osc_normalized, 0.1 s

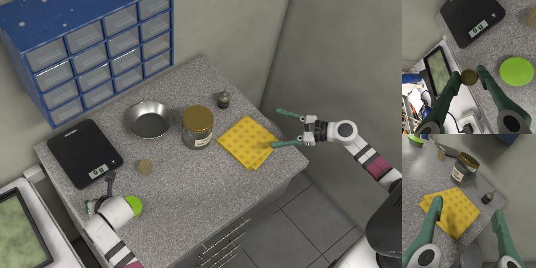R 527 -237 104, 76 56 -33, 64 -73 24, 100. L 641 349 100, 59 5 -80, -27 -93 -25, 33. Camera 104 469 1268, 40 -36 -84, -61 -79 5

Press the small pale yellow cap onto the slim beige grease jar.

[0.000, 0.000, 0.000, 0.000, 0.000, 0.000, -1.00, 0.000, 0.001, -0.015, 0.000, 0.000, 0.000, 1.00]
